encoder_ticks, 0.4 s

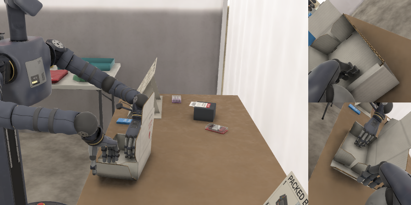R joints 79 55 -82 66 122 -79 -81, 569 -340 926, 0 2 -100, 6 100 2, 69, tips 15 3 124, 21 86 125, 4 88 125, -12 90 122, -27 83 110. L joints 53 23 -61 75 81 -68 -51, 548 35 798, 1 3 -100, -1 100 3, 96, tips 15 10 124, 21 -103 125, 4 -105 125, -12 -105 121, -28 -100 105. Torso joints 677. Base. Camera 1026 -1304 1516, -26 91 -33, 96 27 1
2944,2675,1117,2796,3439,1150,1126,69,15,3,124,21,86,125,4,88,125,-12,90,122,-27,83,110,2650,2306,1352,2905,2968,1276,1466,96,15,10,124,21,-103,125,4,-105,125,-12,-105,121,-28,-100,105,677,0,0,2048

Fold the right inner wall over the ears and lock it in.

2891,2615,1120,2750,3418,1165,1058,47,15,14,124,21,77,125,4,78,126,-12,78,122,-27,80,110,2651,2302,1345,2896,2963,1271,1467,96,15,10,124,21,-103,125,4,-100,127,-12,-105,121,-28,-103,103,676,0,0,2048
